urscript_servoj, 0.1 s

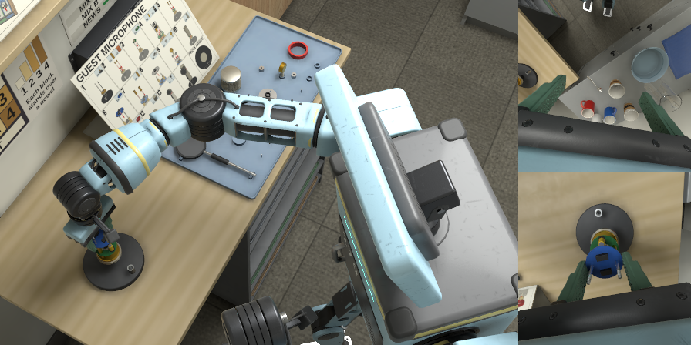R joints 97 31 -91 60 89 -87 73, 594 -282 161, 0 -1 -100, 70 72 -1, 51. L joints 120 33 -68 107 -61 115 -96, 337 144 454, 0 0 -100, 0 100 0, 110. Torso joints 510. Base. Camera 388 359 1464, -12 -48 -87, -97 24 1
servoj([1.6876, 0.5485, -1.5907, 1.0447, 1.5525, -1.5180, 1.2673]) # right
rq_move(137) # right
servoj([2.0982, 0.5804, -1.1795, 1.8651, -1.0617, 2.0107, -1.6778]) # left
rq_move(0) # left
set_torso([0.510])
set_base([0.000, 0.000, 0.0000])

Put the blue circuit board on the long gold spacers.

servoj([1.6833, 0.5477, -1.5907, 1.0430, 1.5499, -1.5140, 1.2661]) # right
rq_move(160) # right
